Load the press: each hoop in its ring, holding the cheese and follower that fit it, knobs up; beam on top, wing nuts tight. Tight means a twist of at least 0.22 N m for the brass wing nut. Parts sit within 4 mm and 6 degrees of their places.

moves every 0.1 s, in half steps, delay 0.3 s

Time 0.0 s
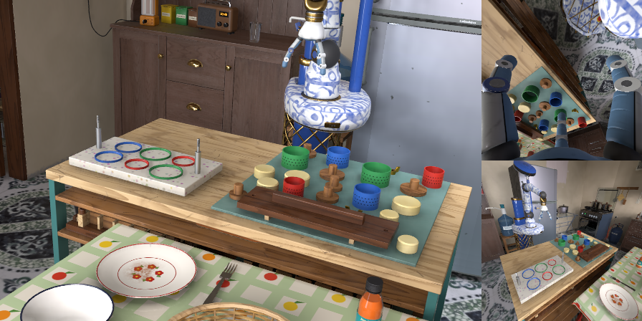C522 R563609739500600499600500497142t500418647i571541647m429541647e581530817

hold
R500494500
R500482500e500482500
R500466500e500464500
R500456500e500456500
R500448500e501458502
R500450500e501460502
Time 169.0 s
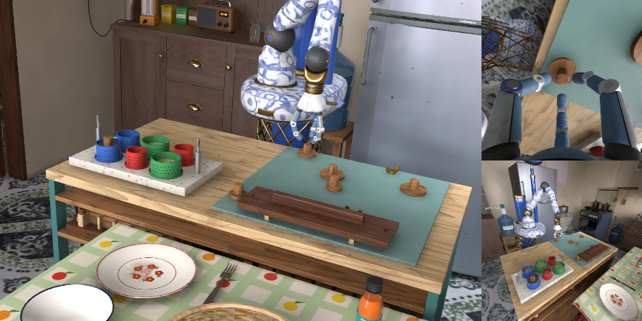C522 R563657694500600500452500412039t500472646i524514647m476514647e572527739

R497528499
R499530498e509520477
R499524498
R500514500
hold
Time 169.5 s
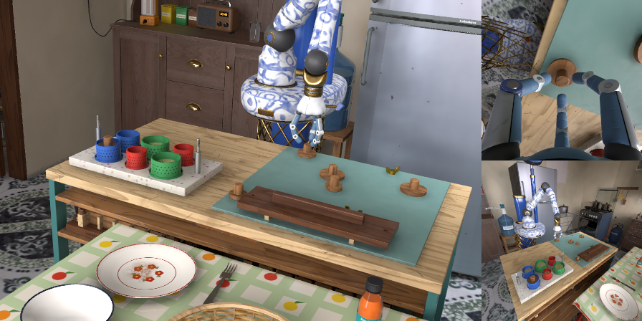C522 R563660694500600500452500412039t500472646i524514647m476514647e572529736

hold
hold
Rt500505500i496498500m504497500
hold
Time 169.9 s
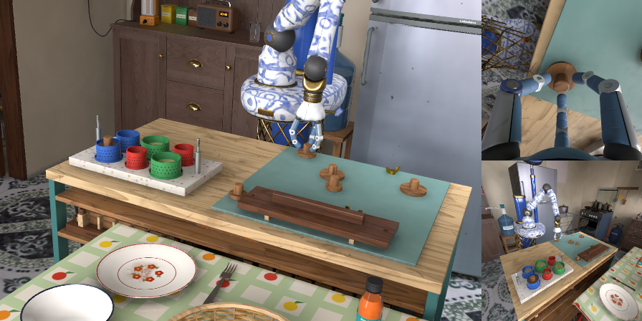C522 R563664694500600500452500412039t500472646i524514647m476514647e573531734

Ri496498500m504497500
Rt500505500i495497500m505497500
Rm505498500
Rt500504500i496497500m505498500
Rt500505500i495497500m505497500
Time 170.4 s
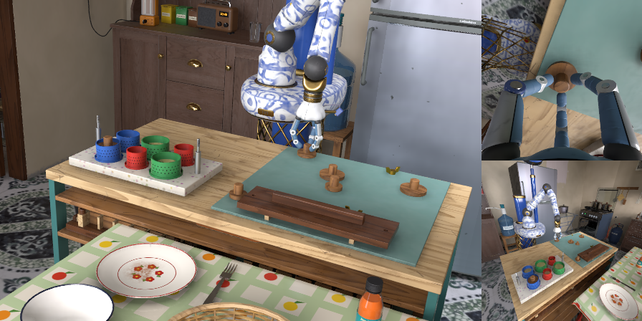C522 R563664694500600500452500412031t500477646i521512647m480511647e573531734

Rt500502500i497498499m503498499
Rt500505498i493496496m507496496
Rt500508495i488493493m512493493
R492494498t500510495i487493493m513493493
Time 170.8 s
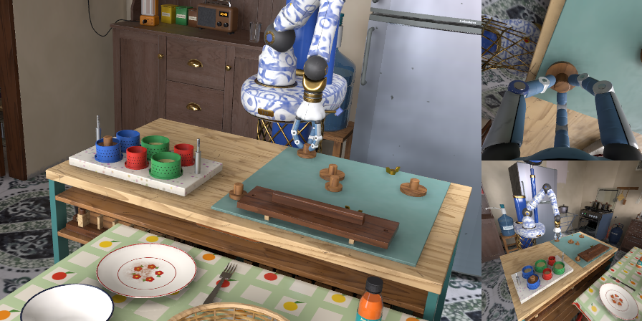C522 R563664694500600500452500412023t500481647i517510648m484509648e573531734

R479480497m512493494
R455472494t500509496
R431474491
R406478486500502500500
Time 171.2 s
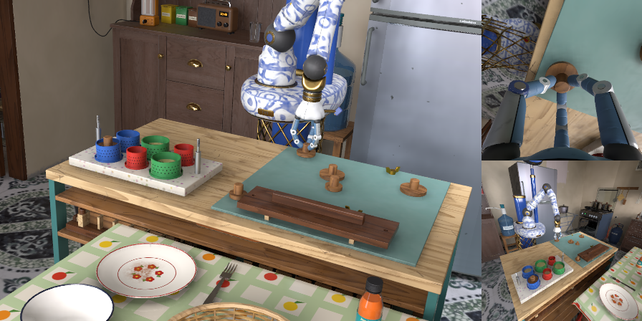C522 R561663694500600500452500412021t500481646i516509646m485509646e573531734

R391480484
R382480483500502500500
R380480482e447502475
R381480484501502502500
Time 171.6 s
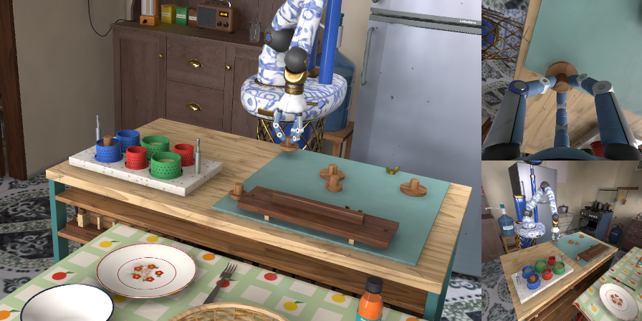C522 R544657691500600500452500412021t500481646i516509646m485508646e564527733

R381480484
R380482482500502500500
R380480482
R381480484498502501500
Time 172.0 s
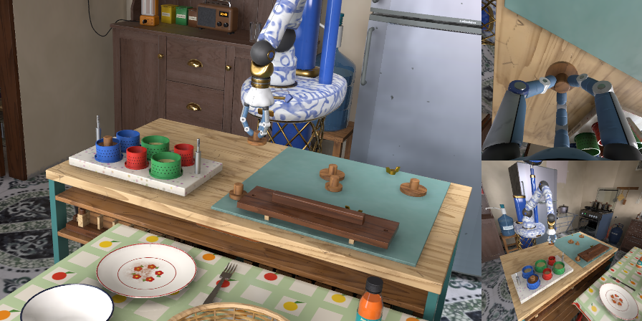C522 R518653687500600500450500413021t500481646i516509646m485508646e552527728

R381480484499502503500
R380480482501502502500e445530472
R381480481500502500500e443534473
R381480484498502501500
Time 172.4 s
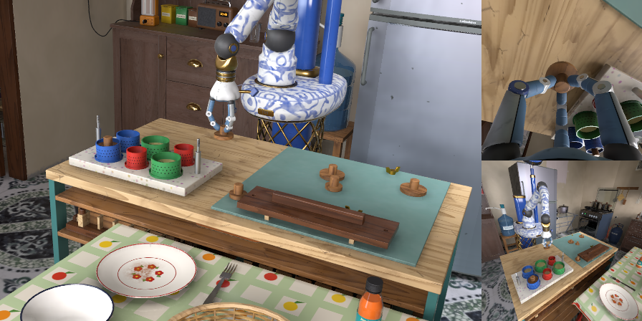C522 R491648683501600500449500414021t500481646i516509646m485508646e538530723

R379480485498504501500
R380482482
R380482482
R385482483498502501500
